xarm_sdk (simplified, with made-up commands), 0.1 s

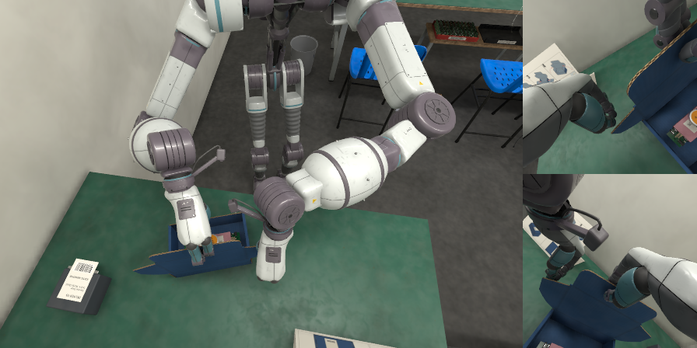R 703 -310 283, 21 1 -98, 98 5 21, 0, tips 21 50 152, 28 67 154, 6 67 154. L 734 -163 185, -23 5 -97, -96 17 24, 0, tips 21 -50 153, 30 -65 155, 6 -63 154. Base. Camera 897 -195 930, -50 6 -86, 15 99 -2
right.set_servo_cartesian([703.2, -310.3, 282.9, 167.8, 0.2, 92.7])
right.set_gripper_position(0)
right.move_thumb(20.9, 49.9, 152.3)
right.move_index(27.7, 67.0, 154.4)
right.move_middle(6.2, 67.4, 153.7)
left.set_servo_cartesian([733.9, -163.5, 184.6, 166.2, 0.6, -100.0])
left.set_gripper_position(0)
left.move_thumb(21.0, -49.9, 153.0)
left.move_index(30.4, -64.5, 154.5)
left.move_middle(5.7, -63.1, 153.5)
base.move(0.0, 0.0, 0.0)

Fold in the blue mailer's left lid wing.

right.set_servo_cartesian([704.0, -310.2, 278.0, 168.0, 0.2, 92.8])
right.move_thumb(24.8, 76.7, 141.2)
right.move_index(28.7, 47.6, 146.2)
right.move_middle(6.7, 58.6, 149.3)
left.set_servo_cartesian([734.7, -164.0, 185.5, 166.2, 0.6, -100.0])
left.move_thumb(21.0, -50.9, 152.0)
left.move_index(29.8, -61.7, 153.6)
left.move_middle(5.8, -63.6, 154.0)
base.move(0.1, -0.1, 0.0)
